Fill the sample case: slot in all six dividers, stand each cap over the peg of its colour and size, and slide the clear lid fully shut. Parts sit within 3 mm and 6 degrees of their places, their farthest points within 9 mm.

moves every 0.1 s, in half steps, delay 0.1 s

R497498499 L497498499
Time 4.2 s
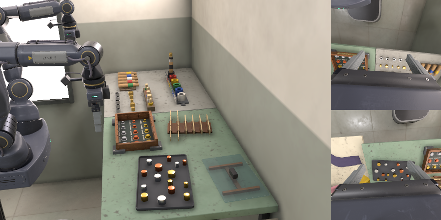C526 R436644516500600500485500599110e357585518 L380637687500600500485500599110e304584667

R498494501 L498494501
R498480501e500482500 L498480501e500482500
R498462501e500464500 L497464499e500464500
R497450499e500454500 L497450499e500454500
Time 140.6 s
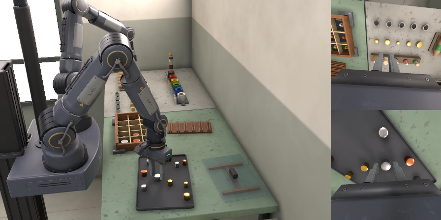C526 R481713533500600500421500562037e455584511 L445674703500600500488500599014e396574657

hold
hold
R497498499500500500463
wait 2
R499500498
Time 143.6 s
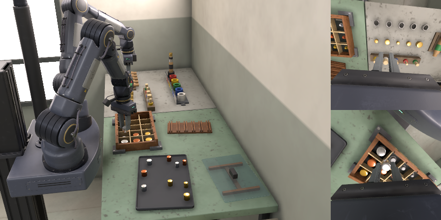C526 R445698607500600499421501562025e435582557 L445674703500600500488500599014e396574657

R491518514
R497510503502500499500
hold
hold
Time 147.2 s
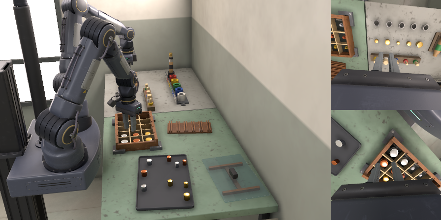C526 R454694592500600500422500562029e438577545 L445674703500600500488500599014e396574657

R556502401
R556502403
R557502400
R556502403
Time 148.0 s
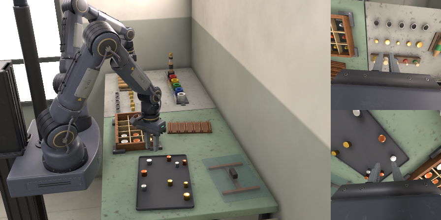C526 R478695552500600500421500562029e444575517 L445674703500600500488500599014e396574657

R556502403
R556502403
R558502402
R557502400
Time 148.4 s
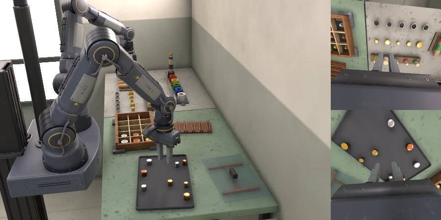C526 R492695529500600500421500562029e447578503 L445674703500600500488500599014e396574657

R554508403
R555518405
R548530419
R538540433
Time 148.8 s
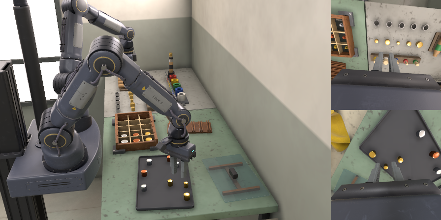C526 R502698512500600500421500562029e450582496 L445673703500600500488500599014e396574657

R523540459
R509534479
R502524493
hold
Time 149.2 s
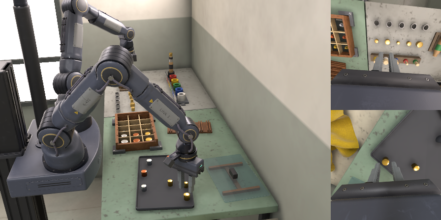C526 R507707504500600500421500562029e456589493 L445673703500600500488500599014e396574657

hold
hold
R499512498
R499524498
R499528498
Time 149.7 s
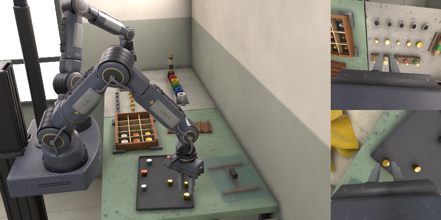C526 R507708504500600500421500562029e457589493 L445673703500600500488500599014e396574657

R497524499
R497514499
hold
R498500501
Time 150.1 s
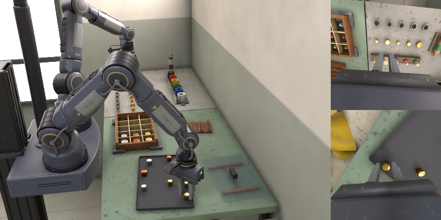C526 R507713504500600500422500562029e460592493 L445674703500600500488500599014e396574657

hold
hold
hold
R497498499500500500471
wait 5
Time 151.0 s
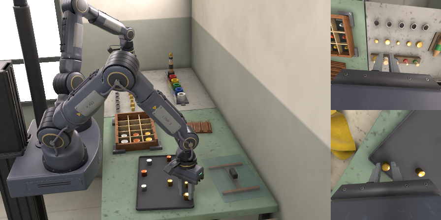C526 R507713504500600500422500562021e460592493 L445673703500600500488500599014e396574657

hold
hold
R499490498
R499474498
R497456503
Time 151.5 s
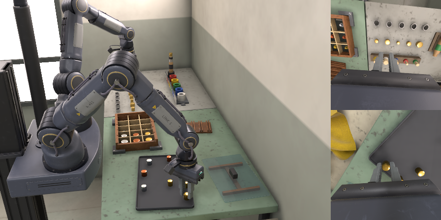C526 R507712504500600500422500562021e460592493 L445674703500600500488500599014e396574657

R495442510
R488440530
R479448562
R470466589
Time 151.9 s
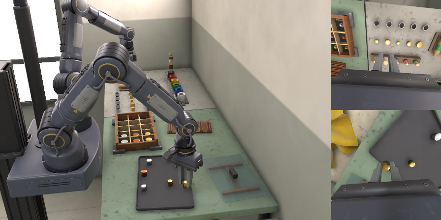C526 R505700508500600500422500562021e454586494 L445673703500600500488500599014e396574657

R466480604
R463490609
R463496609
R463498609
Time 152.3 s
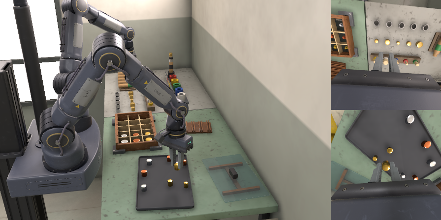C526 R498697533500600500422500562021e451581506 L445674703500600500488500599014e396574657

R463498609
R463498609
R463498609
R463498609
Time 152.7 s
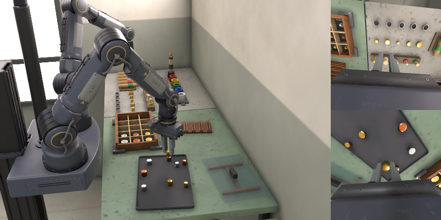C526 R491697553500600499422500562021e452580516 L445674703500600500488500599014e396574657

R464498606
R464498604
R464498606
R464498606
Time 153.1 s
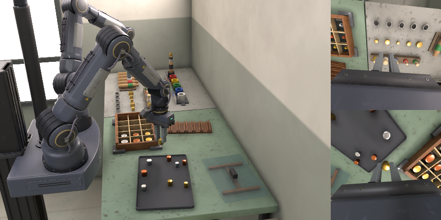C526 R483697578500600500422500562021e451582534 L445674703500600500488500599014e396574657

R465498608
R465498608
R464498604
R463500607
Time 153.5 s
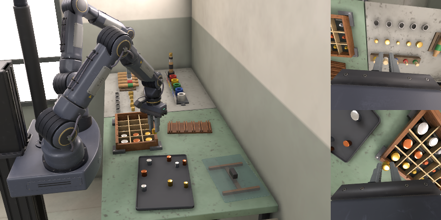C526 R476696602500600499422500562021e449587549 L445674703500600500488500599014e396574657

R466500604
R467504597
R471510584
R478516560
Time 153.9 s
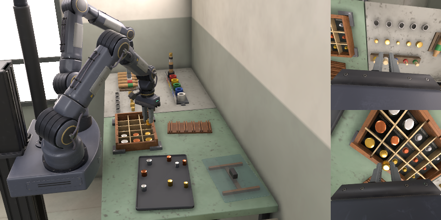C526 R470698622500600499422500562021e446594563 L445674703500600500488500599014e396574657

R487520533
R494516513
R499508503
hold
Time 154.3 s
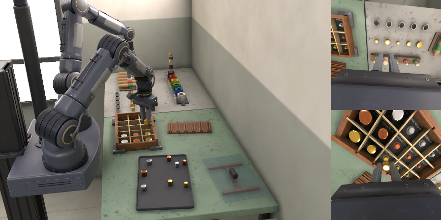C526 R468701627500600500422500562021e446597567 L445674703500600500488500599014e396574657

hold
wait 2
R499512498
R497528499
R499540496
